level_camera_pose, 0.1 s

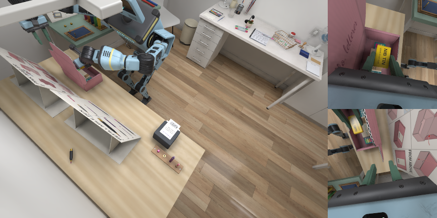R -583 630 787, 6 100 -3, -59 1 -81, 36. L -416 760 763, -51 77 39, 60 0 80, 39. Base. Camera 878, 15 84 53, 98 -17 0
R354658447506600497441501419036 L396690441449577539560500580039 B500500500

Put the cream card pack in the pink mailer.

L396692440450577539560499580029
